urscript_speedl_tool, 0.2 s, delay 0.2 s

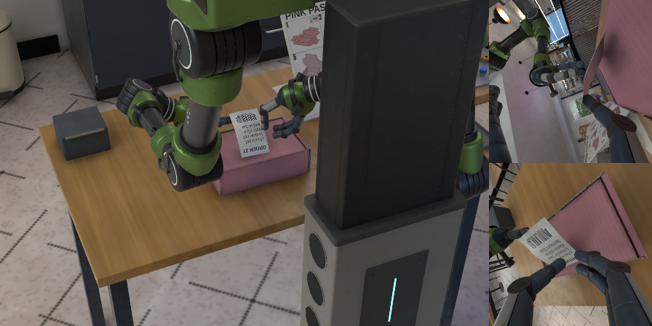R 50 1067 1500, -49 85 19, 87 50 3, 13, tips 0 -16 145, 12 14 146, -12 15 147. L -43 1044 1527, 100 -2 -9, 6 87 49, 109, tips 0 27 149, 12 -99 131, -12 -99 131. Base. Camera 2009, -1 62 79, 100 1 0

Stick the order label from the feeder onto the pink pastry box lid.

speedl(in_tool([0.000, 0.000, 0.000, 0.00, 0.00, 0.00]), a=5) # right
rq_move(229) # right
set_thumb([0.000, 0.000, 0.000]) # right
set_index([0.000, 0.000, 0.000]) # right
set_middle([0.000, 0.000, 0.000]) # right
speedl(in_tool([0.007, -0.004, -0.005, 0.27, 0.06, 0.06]), a=5) # left
rq_move(35) # left
set_thumb([0.000, 0.000, 0.000]) # left
set_index([0.000, 0.000, 0.000]) # left
set_middle([0.000, 0.000, 0.000]) # left
set_base([0.000, 0.000, 0.00])
